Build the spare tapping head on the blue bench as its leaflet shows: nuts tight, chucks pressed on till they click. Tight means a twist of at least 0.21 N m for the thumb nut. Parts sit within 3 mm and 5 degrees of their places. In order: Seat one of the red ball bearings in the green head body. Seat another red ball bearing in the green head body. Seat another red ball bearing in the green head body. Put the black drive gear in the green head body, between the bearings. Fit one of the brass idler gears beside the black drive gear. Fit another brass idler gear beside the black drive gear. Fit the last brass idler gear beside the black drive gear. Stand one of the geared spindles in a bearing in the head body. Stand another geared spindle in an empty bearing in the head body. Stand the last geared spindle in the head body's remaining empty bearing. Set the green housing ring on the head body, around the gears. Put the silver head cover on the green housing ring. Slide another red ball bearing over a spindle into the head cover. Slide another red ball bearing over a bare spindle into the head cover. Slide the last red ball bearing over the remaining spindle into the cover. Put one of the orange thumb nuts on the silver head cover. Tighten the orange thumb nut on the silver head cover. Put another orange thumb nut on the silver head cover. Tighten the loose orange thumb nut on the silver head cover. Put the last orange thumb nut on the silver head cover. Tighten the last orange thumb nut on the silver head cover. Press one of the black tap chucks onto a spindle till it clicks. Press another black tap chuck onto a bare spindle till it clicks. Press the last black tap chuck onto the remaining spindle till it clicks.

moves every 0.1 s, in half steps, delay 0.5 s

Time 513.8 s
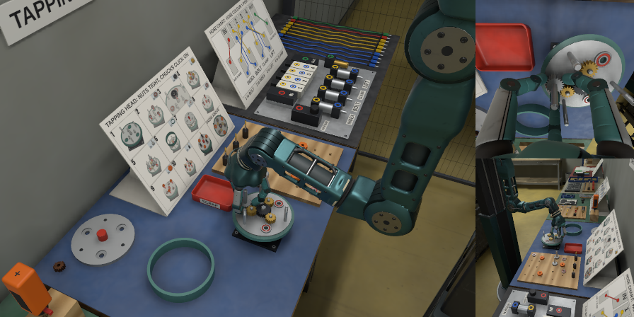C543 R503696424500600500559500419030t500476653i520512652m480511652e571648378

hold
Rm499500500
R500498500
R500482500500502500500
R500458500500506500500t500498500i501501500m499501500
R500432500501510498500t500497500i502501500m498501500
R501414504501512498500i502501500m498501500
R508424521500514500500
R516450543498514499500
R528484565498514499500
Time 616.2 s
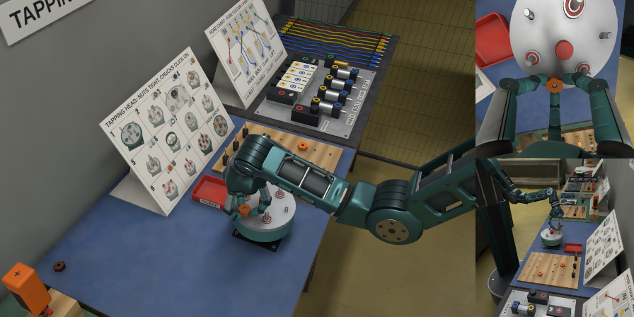C543 R503687410501600500539499408030t500476652i520512652m480512652e568637365

R503502499498560499500t500512494i482490491m517490491
R500500500498594499500t500512494m516491491
R500500500501608498500t500514493i482490490m518490489
R501500498501608498500t500515493i480489489m520488488
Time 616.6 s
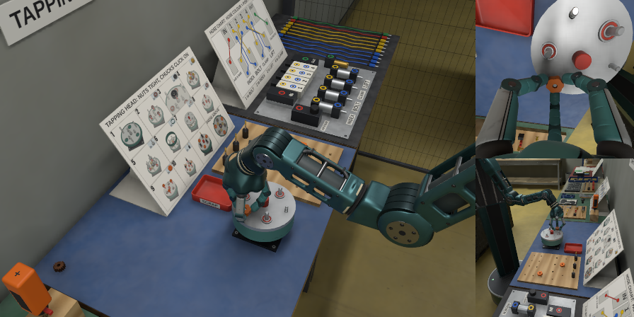C543 R503686410499600500573501432028t500478652i520512653m481511653e572639366

R501500498501608498500t500517492i478488487m522487486
R500500500500610500500
R500500500500610500500
R501498498501608498500
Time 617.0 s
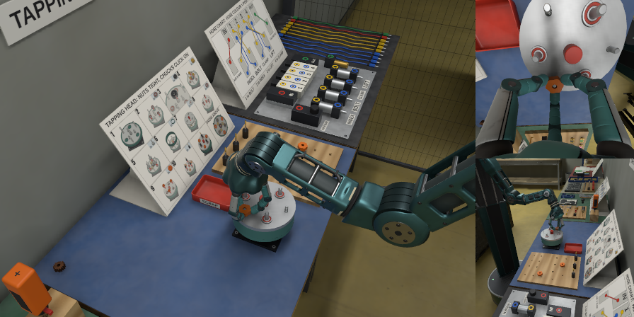C543 R503687410499600499541500409024t500480651i518510652m483510652e569638365

R500498500499608497500
R500498500498592499500
R501498498500550500500
hold
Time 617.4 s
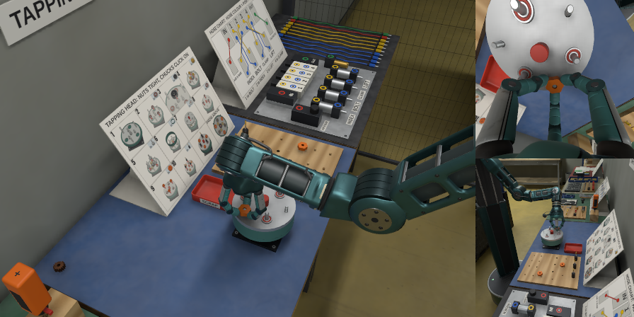C543 R503687410499600500462500407023t500480651i517510651m483510651e557630368

hold
Rt500514493i482490490m519488489
R501498498500490500500t500506497i492495496m508495496
R501500498500452500500t500499500i501500500m499500500
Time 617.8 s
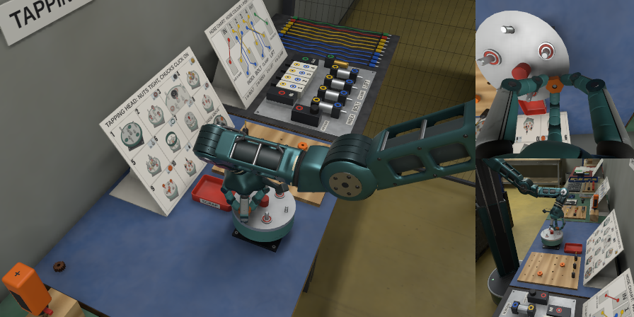C543 R503687410500600500409500459023t500480651i517510651m483510651e546618375

R501500498499412502500t500499500
R501500498500394500500t500499500i501501500m499501500
R500500500500390500500t500499500i501501500m499501500
R500500500502388501500
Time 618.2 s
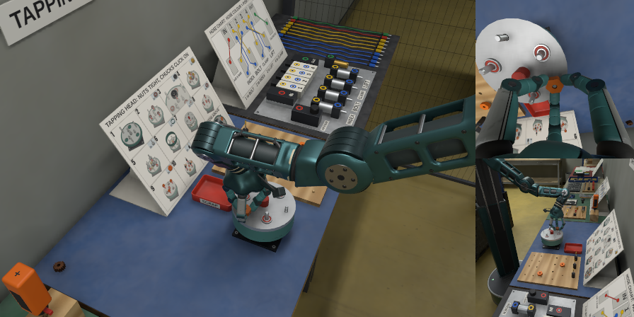C543 R503687410500600500406500465023t500480651i517510652m483510651e545616376

R500500500502390501500
R502500501502390501500
R502500501499390502500t500500499
R502500501499392502500
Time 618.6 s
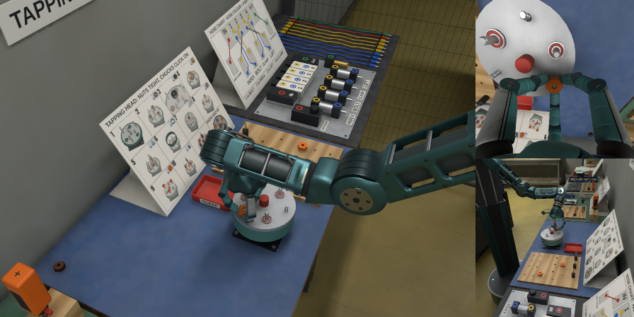C543 R503687410500600499437499423028t500477652i519511652m481511652e552626370

R501500503501400503500t500499501i499499501m501499501
R501500503501438503500t500498501i497498500m503498500
R499500502t500499501i499500500m501500500
Rt500508497i490494495m510494495
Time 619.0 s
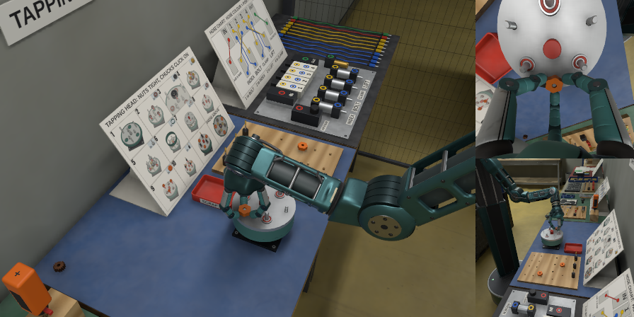C543 R503687410501600500514500401030t500476652i520511652m480511652e565635365

R500500500500510500500t500516494i481489490m518490490
R500500500500548500500t500518492i476486486m523487486
R500500500500586500500i477487486
R500500500500604500500
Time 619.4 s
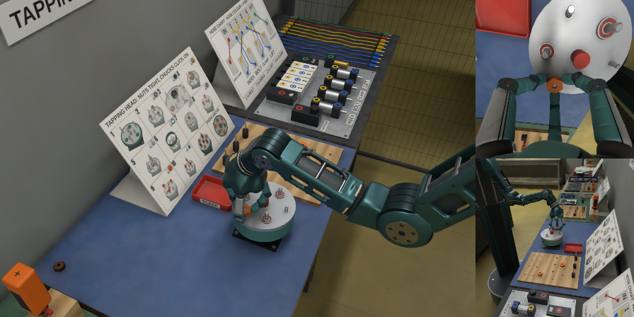C543 R503687410500600500572500431030t500475652i519511653m481511653e572639366

R500498500501610498500
R500498500501610498500
R500500500500608500500
R500498500500608500500
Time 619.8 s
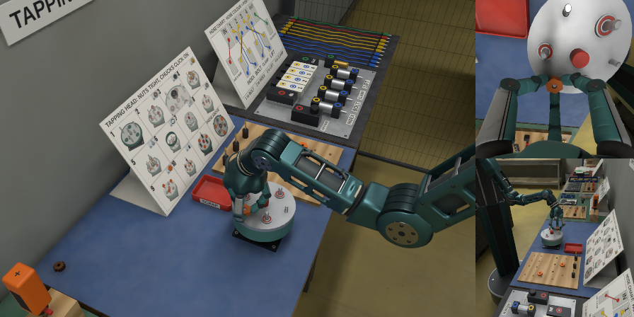C543 R503687410500600500562500422024t500479651i517510652m483510651e571639365

R500498500500608500500
R500498500498608499500
R502498501498602499500
R502498501501564498500
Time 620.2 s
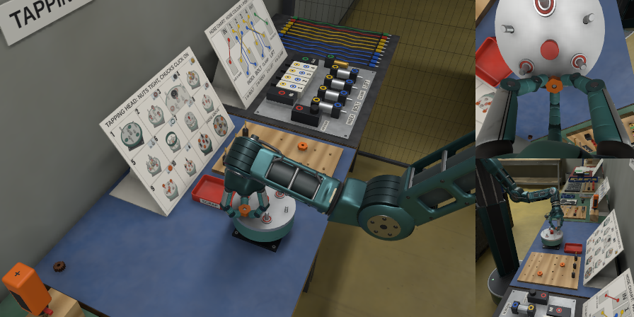C543 R503687410500600500488500401023t500479651i517510652m483510651e561633366

hold
hold
hold
Rt500508496i488494494m512493494
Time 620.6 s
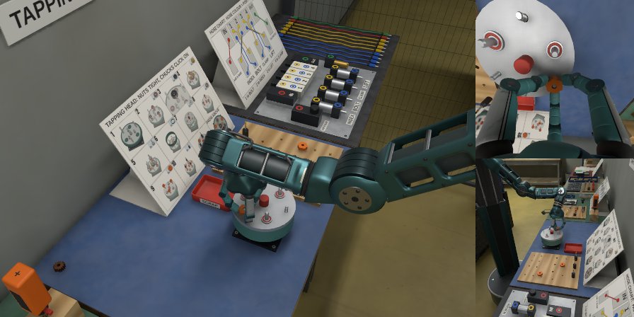C543 R503687410499600500420499440023t500479651i517510651m483510651e549622373

R503498499500490500500t500499500i499500500m501500500
R501498498499454502500i501500500m499500500
R501500498499414502500t500499500i501501500m499501500
R503500499500394500500t500499500
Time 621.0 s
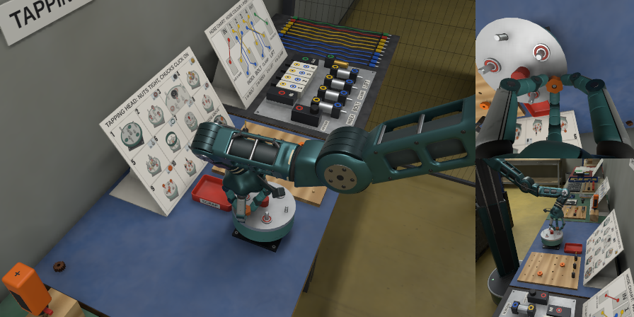C543 R503687410500600501406500465023t500479651i517510652m483510651e545616376

R503500499501390498500
R500500500502390501500m500500499
R500500500502390501500t500501500
R502500501500392500500
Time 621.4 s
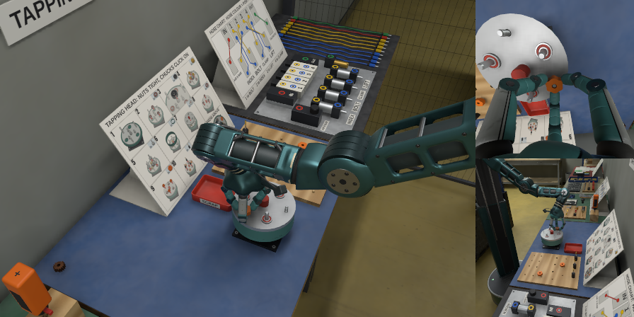C543 R503687410500600500412500452027t500477651i518511652m482510652e547619374

R502500501500392500500
R502500501499392502500
R500500500499398502500t500498500i498499500m500500501
R499500502501436503500i497498500m502499501
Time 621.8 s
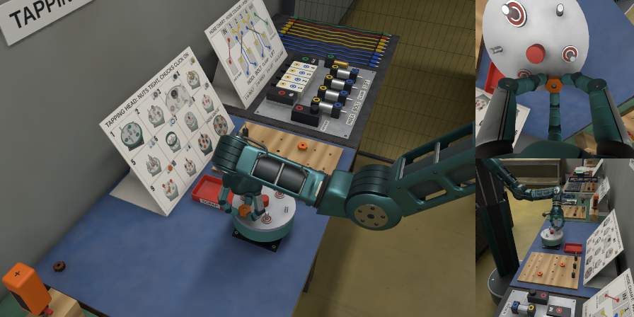C543 R503687410500600500473500404029t500476652i519511652m481511652e559631367

Rt500499501i501500500
R500502500500500500500t500502500i496498498m502499499
R500502500500512500500t500509497i487492494m511493494
R500502500498548499500t500516493i478488488m519489488
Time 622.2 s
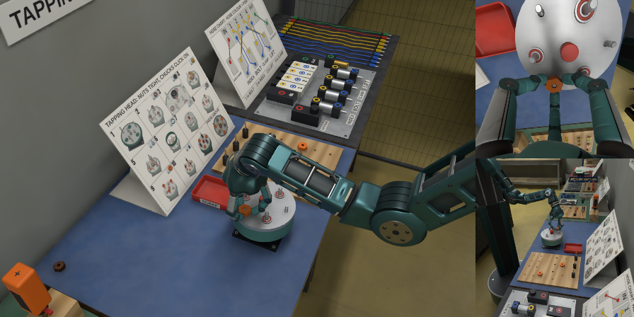C543 R503687410501600500551499414029t500477652i519511652m481511651e570638365

R500500500498586499500t500516492i476486486m522487487
R498500499500604500500i478487486
R498500499503608499500
R500498500501610498500
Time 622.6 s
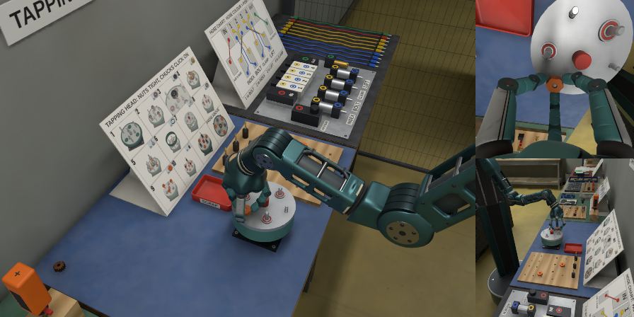C543 R503687410500600500573500432029t500475652i519511652m482511652e572639366

R500498500500610500500
R500498500501608498500
R500498500501608498500
R500498500500608500500
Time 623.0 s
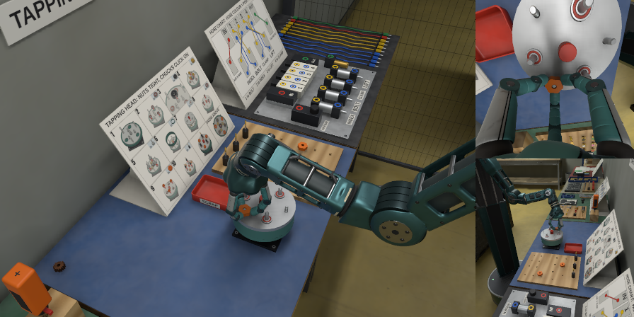C543 R503687410500600499528499404024t500479651i517510651m483510651e567637365

R500498500500602500500
R502498501498564499500
R502498501498524499500
Rt500512495i481490490m518489490
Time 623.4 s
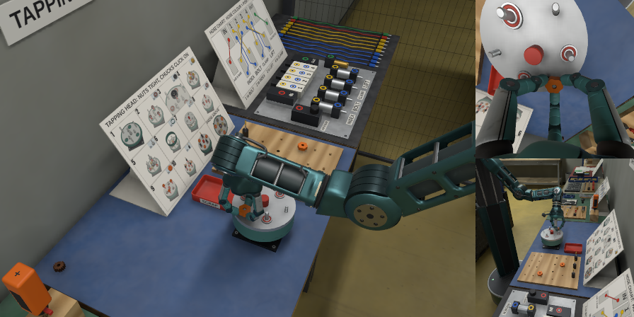C543 R503687410499600500450500413024t500479651i517510651m483510651e555628369

Rt500510496i483491491m516491491
Rt500507497i488494494m511494494
R502498501500498500500t500502499i496498498m504498498
R502498501500490500500t500500499i500500499m499500500
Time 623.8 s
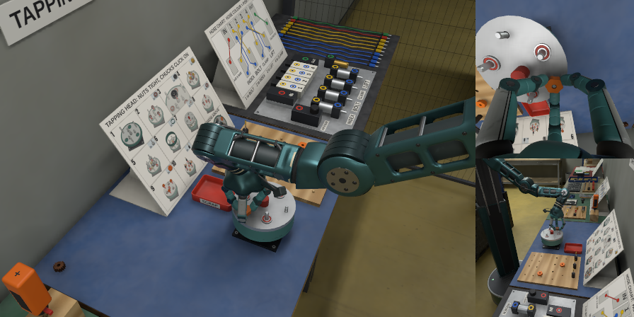C543 R503687410500600500407500463024t500479651i517510651m483510651e545617376

R501500498500452500500t500499500i501500500
R501500498500414500500t500499500
R501500498502394501500
R500500500502392501500
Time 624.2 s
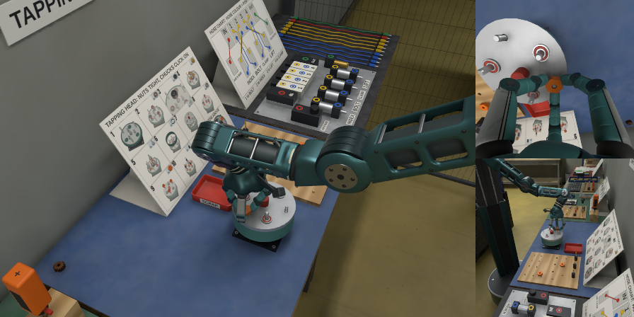C543 R503687410500600500406500465025t500478651i517510652m483510651e545616376

R502500501502390501500
R502500501500390500500
R502500501500392500500
R502500501500392500500
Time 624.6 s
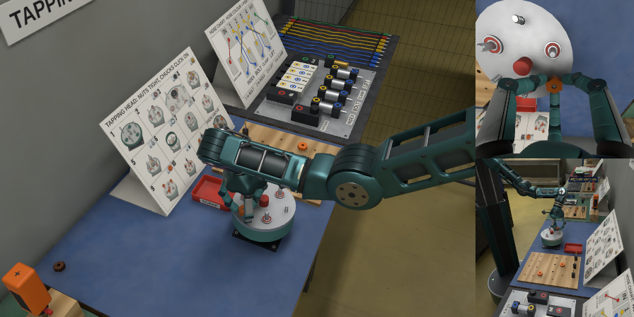C543 R503687410500600499429500429028t500477651i519511652m481511652e549622372

R502500501500390500500i499499499
R500500500501400503500t500497501i501500500m500500501
R499500502501438503500t500504499i492496497m506496498
Rt500511496i483490492m515491492
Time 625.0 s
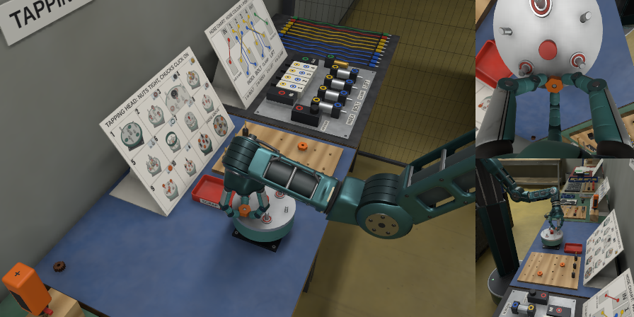C543 R503687410500600500504500400028t500476651i519511652m481511651e562634366

Rt500518492i476486486m522487486
R499500502500510500500t500515493
R500500500500548500500m520488488
R500500500500586500500
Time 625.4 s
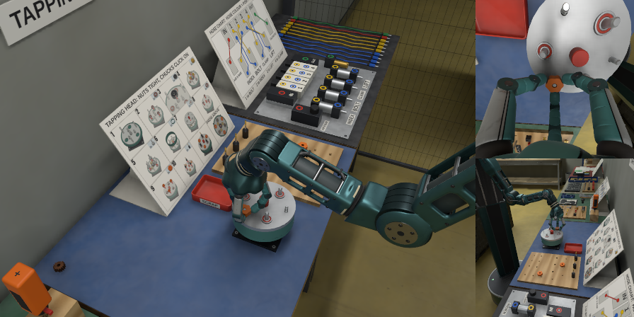C543 R503687410500600500570500429030t500475651i520511652m481511652e572639365

R499500502500606500500
R499500502500610500500
R500500500500608500500
R500500500500608500500
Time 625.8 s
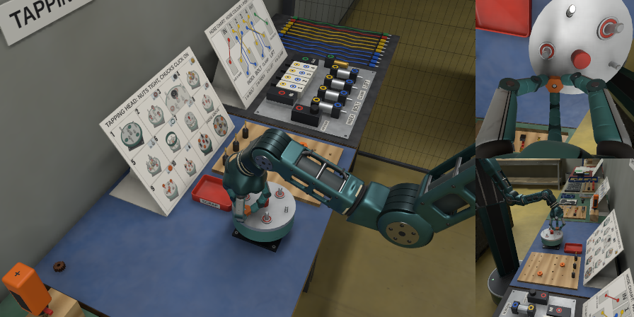C543 R503687410500600500568500427024t500479651i517510651m483510651e572639365

R500500500500610500500
R502500501498610499500
R502500501498608499500
R502498501499600497500
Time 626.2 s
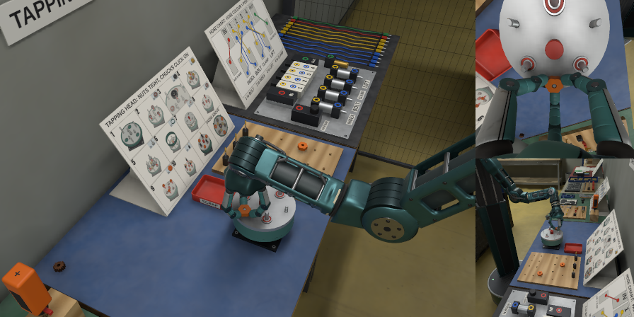C543 R503687410499600500498500400024t500479651i517510651m484509651e564635365

R502498501501564498500
hold
R503498499500504500500
hold
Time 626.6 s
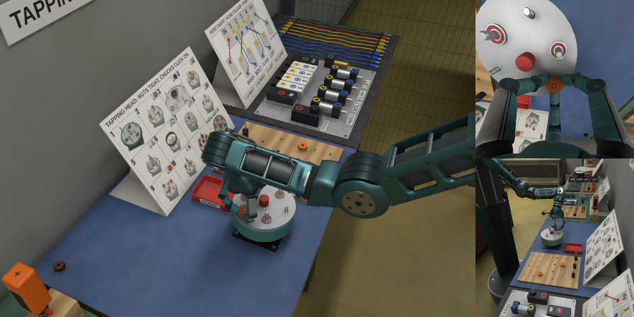C543 R503687410499600500426499433024t500479651i517510651m484510651e552625370

hold
R502500501500500500500
hold
hold
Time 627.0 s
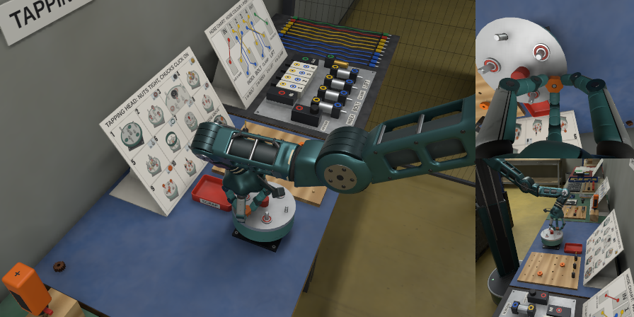C543 R503687410500600501406500465024t500479651i517510651m483510651e545616376

hold
R503498499500496500500t500512494i481489489m517490490
R503498499499488502500t500505498i492495497m507496497
R503500499499452502500t500499500i501500500m499500500
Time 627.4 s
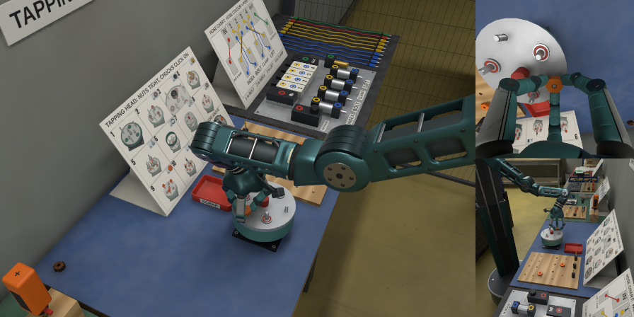C543 R503687410500600500406501466024t500479651i517510651m483510651e544615376

R501500498500412500500
R501500498500392500500t500499500
R500500500500390500500
R500500500502390501500
R500500500502390501500
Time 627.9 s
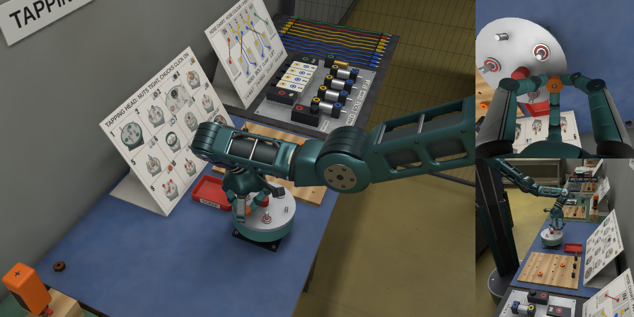C543 R503687410500600500407500463024t500479651i518510652m483510651e545617376

R502500501501390503500
R502500501499392502500
R502500501499390502500
R501500503502398501500t500497501i501501500m498501501
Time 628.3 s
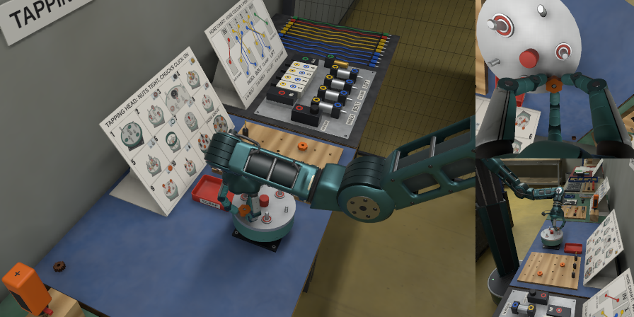C543 R503687410500600499454499411028t500476651i519511652m481511652e555628369

R499500502501438503500t500504499i492496497m507496497
Rt500512496i483490492m516491492
R500500500500500500500t500517493i477487487m522487487
R499500502500510500500
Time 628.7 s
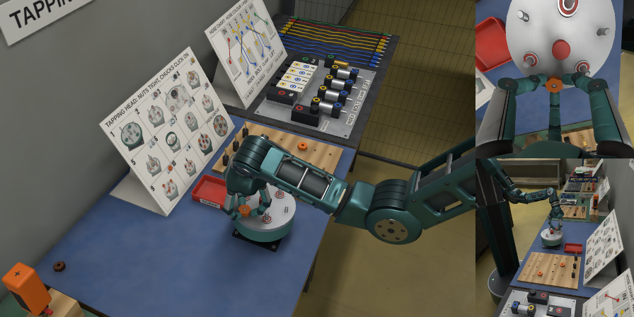C543 R503687410501600499533499406028t500476651i519511652m482511651e567637365

R500500500500546500500
R500500500500586500500
R500500500500606500500
R500500500500610500500
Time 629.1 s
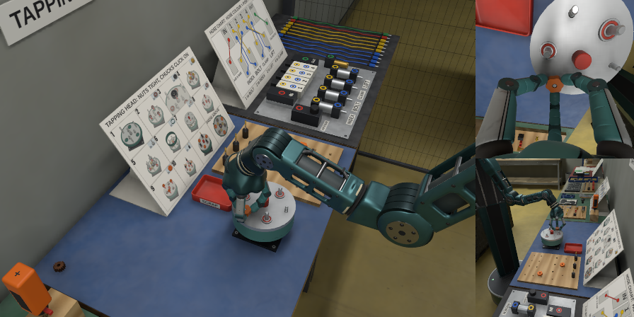C543 R503687410500600500573500432025t500478651i518510651m483510651e572639366

R500500500501608498500
R500500500501608498500
R500500500500608500500
R500500500500608500500
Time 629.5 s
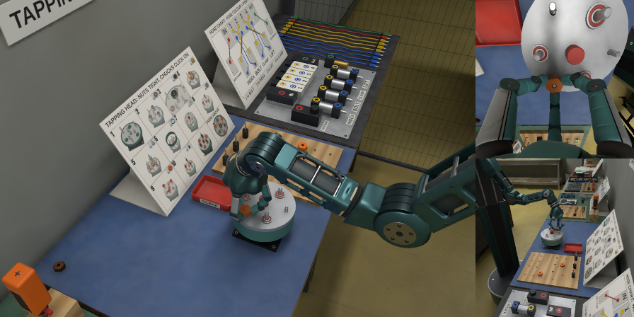C543 R503687410500600500547500412023t500479651i517510651m484509651e570638365

R500500500498608499500
R502498501498602499500
R503498499501564498500
R503498499501524498500
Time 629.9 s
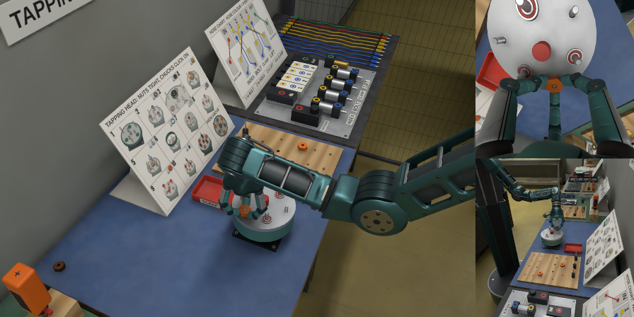C543 R503687410500600500468500405023t500479651i517510651m484509651e558631367

hold
hold
Rt500510495i484491491m516491491
R503500499499488502500t500504499i494497498m506497498
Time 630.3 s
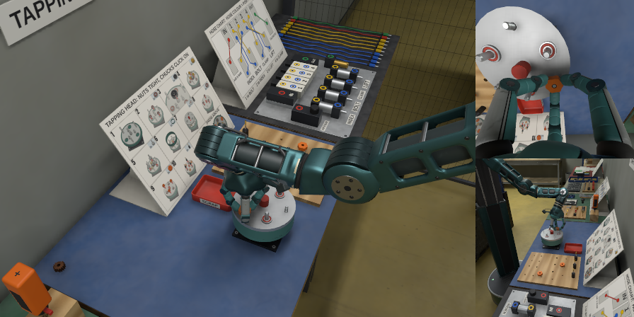C543 R503687410499600500410500456023t500479651i517510651m484510651e546618375

R501500498499452502500t500499500i501500500m499500500
R501500498500412500500t500499500
R501500498500392500500t500499500i500500499m499500500
R501500498502388501500
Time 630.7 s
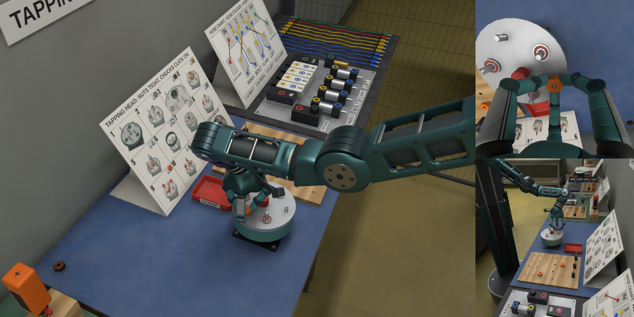C543 R503687410500600500406501466023t500479651i517510651m483510651e544616376

R500500500502388501500
R501500503502390501500t500501499
R501500503501390503500m501499499
R502500501499390502500
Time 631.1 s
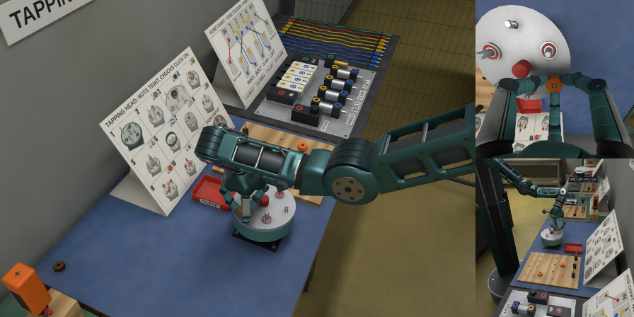C543 R503687410500600500422500437027t500477651i519511652m482511652e549622372

R502500501500392500500
R500500500502398501500t500500501m501499500
R499500502501438503500t500507498i490494496m510494496
Rt500514494i481489490m519489490
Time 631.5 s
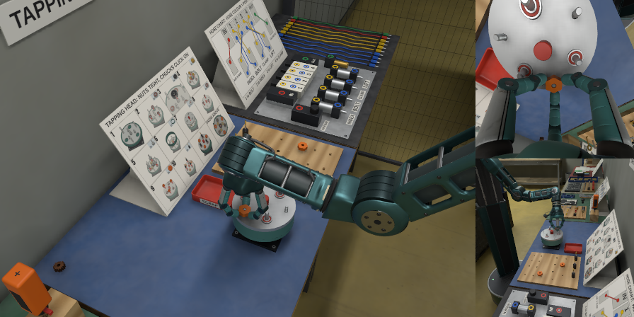C543 R503687410501600499493500400028t500476651i519511651m481511652e561633366

Rt500515493i478488488m521488488
R499500502500510500500
R500500500500548500500
R500500500500586500500
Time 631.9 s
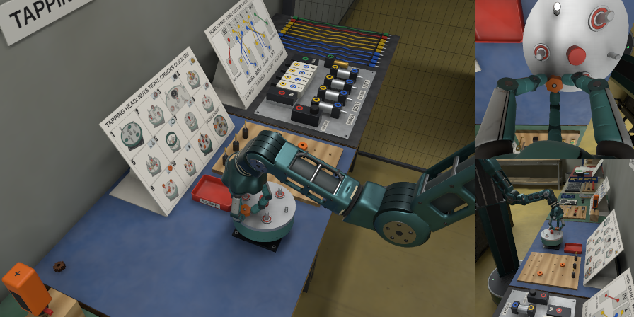C543 R503687410501600500566499425028t500476651i519511651m482510651e571639365

R500500500500606500500
R500500500501610498500
R500500500501608498500
R500500500500608500500
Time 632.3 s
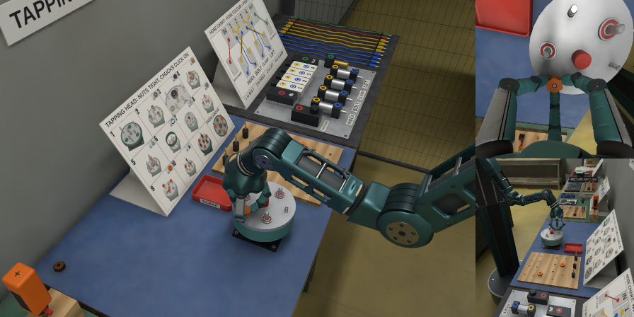C543 R503687410500600500571500430024t500479650i517510651m484509651e572639366

R502500501500608500500
R502500501500608500500
R502500501498608499500
R502498501499602497500
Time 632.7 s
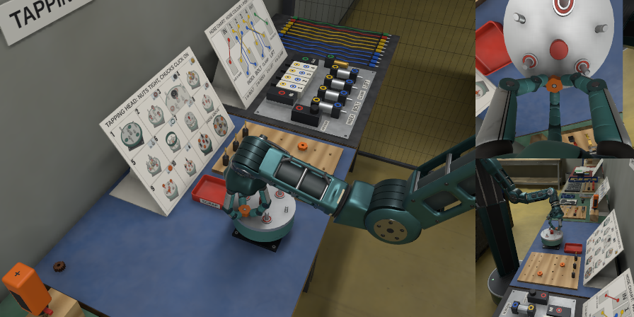C543 R503687410500600500508500400024t500478651i517510651m484509651e564635365

R503498499501564498500
hold
R503498499500504500500
hold
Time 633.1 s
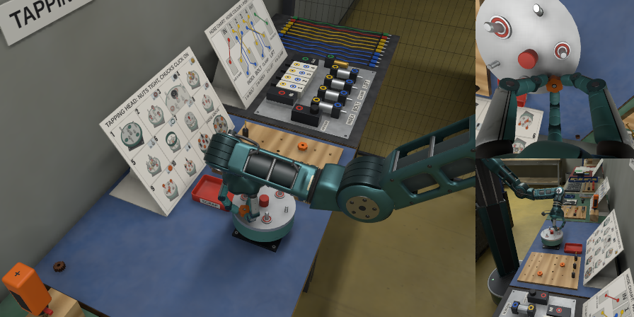C543 R503687410499600500434500425024t500479650i517510650m484509651e552625370

hold
R502498501500500500500
hold
hold
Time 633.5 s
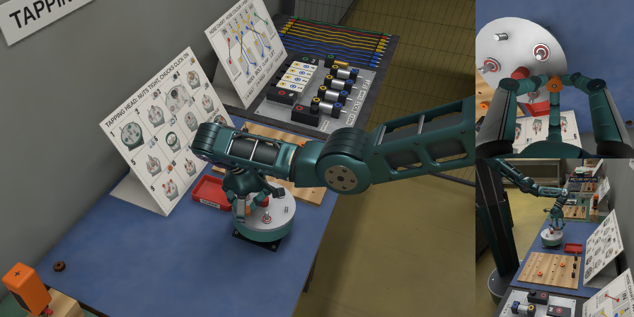C543 R503687410500600501406500465024t500479650i517510651m484509651e545616376

hold
R503500499500496500500t500512495i483490491m517490490
R503500499497488501500t500505498i493496496m508496496
R503500499497450501500t500499500i500500501m500500501
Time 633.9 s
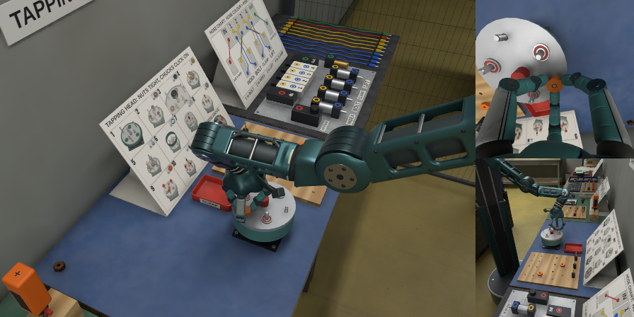C543 R503687410500600501406501466024t500479650i517510651m484509651e544616376

R501500498500412500500t500499500i501500500m499500500
R501500498502392501500
R503500499502388501500
R502500501502388501500
R500500500502390501500
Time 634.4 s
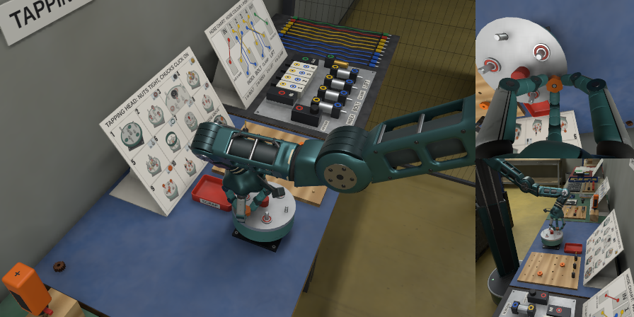C543 R503687410500600500407500464024t500478651i517510651m483510651e545616376

R500500500502388501500m502499499
R502500501501390503500
R502500501499390502500t500502499
R499500502499398502500t500501500i499499500
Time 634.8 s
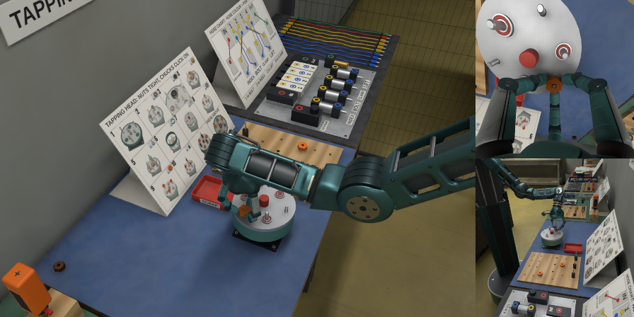C543 R503687410500600499454500411028t500477651i519511651m481511651e555629369

R499500502501438503500t500507498i490494496m510494496
Rt500514494i481489490m518489490
Rt500516493i478487487m521488488
R499498502500510500500
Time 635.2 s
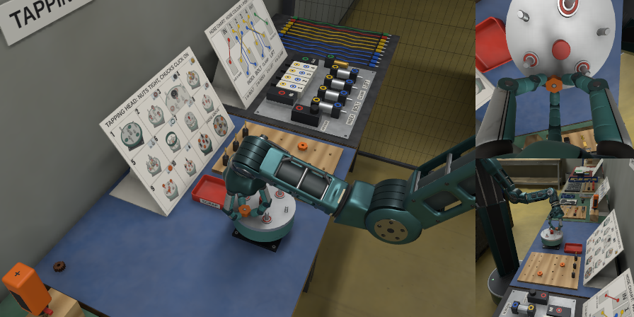C543 R503687410501600500533499406028t500476651i519511651m482511651e567637365

R499498502500546500500
R500500500500586500500
R500500500500606500500
R500500500500610500500
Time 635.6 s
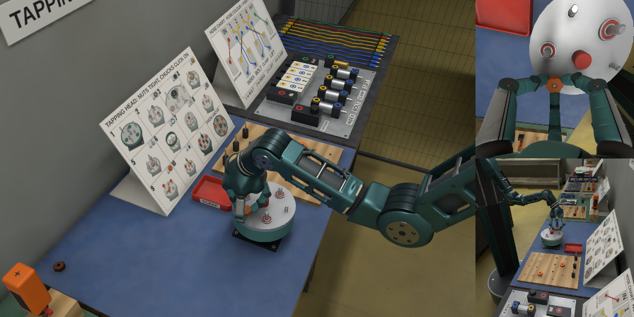C543 R503687410500600500573500432025t500478651i518510651m483510651e572639365

R500498500500608500500
R500498500501608498500
R500500500501608498500
R500498500500610500500
